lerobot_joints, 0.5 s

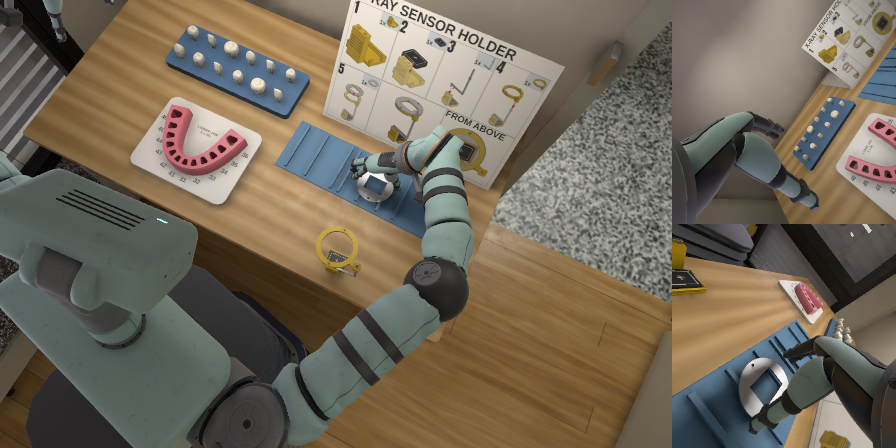R joints 110 41 -109 62 -44 76 66, 587 -74 41, -1 0 -100, -38 93 0, 81, tips 13 -10 103, 18 87 105, 3 89 105. L joints -7 100 71 110 144 -124 72, 385 409 349, 0 0 -100, -100 0 0, 81, tips 13 10 103, 18 -89 104, 3 -90 105. Torso joints 152. Base. Camera 228 -260 961, 24 20 -95, 65 -76 0
{"right_j1.pos": 109.6, "right_j2.pos": 41.1, "right_j3.pos": -108.6, "right_j4.pos": 62.3, "right_j5.pos": -44.5, "right_j6.pos": 75.7, "right_j7.pos": 65.9, "right_grip.pos": 100, "right_thumb_x.pos": 12.8, "right_thumb_y.pos": -10.3, "right_thumb_z.pos": 103.2, "right_index_x.pos": 17.6, "right_index_y.pos": 87.4, "right_index_z.pos": 104.8, "right_middle_x.pos": 3.4, "right_middle_y.pos": 89.4, "right_middle_z.pos": 105.1, "left_j1.pos": -6.5, "left_j2.pos": 100.1, "left_j3.pos": 71.1, "left_j4.pos": 110.1, "left_j5.pos": 144.2, "left_j6.pos": -123.7, "left_j7.pos": 72.3, "left_grip.pos": 100, "left_thumb_x.pos": 12.7, "left_thumb_y.pos": 10.4, "left_thumb_z.pos": 103.3, "left_index_x.pos": 17.8, "left_index_y.pos": -89.1, "left_index_z.pos": 104.2, "left_middle_x.pos": 3.4, "left_middle_y.pos": -89.6, "left_middle_z.pos": 105.2, "t1.pos": 151.6, "forward.pos": 0.0, "left.pos": 0.0, "turn_left.pos": 0.0}

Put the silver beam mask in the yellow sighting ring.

{"right_j1.pos": 107.0, "right_j2.pos": 39.9, "right_j3.pos": -108.5, "right_j4.pos": 61.0, "right_j5.pos": -44.5, "right_j6.pos": 74.0, "right_j7.pos": 65.1, "right_grip.pos": 100, "right_thumb_x.pos": 12.8, "right_thumb_y.pos": -10.7, "right_thumb_z.pos": 103.6, "right_index_x.pos": 17.6, "right_index_y.pos": 89.5, "right_index_z.pos": 104.7, "right_middle_x.pos": 3.5, "right_middle_y.pos": 89.2, "right_middle_z.pos": 105.8, "left_j1.pos": -6.5, "left_j2.pos": 100.1, "left_j3.pos": 71.1, "left_j4.pos": 110.1, "left_j5.pos": 144.2, "left_j6.pos": -123.7, "left_j7.pos": 72.3, "left_grip.pos": 100, "left_thumb_x.pos": 12.7, "left_thumb_y.pos": 10.4, "left_thumb_z.pos": 103.3, "left_index_x.pos": 17.8, "left_index_y.pos": -89.1, "left_index_z.pos": 104.2, "left_middle_x.pos": 3.4, "left_middle_y.pos": -89.6, "left_middle_z.pos": 105.2, "t1.pos": 151.6, "forward.pos": -0.2, "left.pos": 0.0, "turn_left.pos": 0.0}
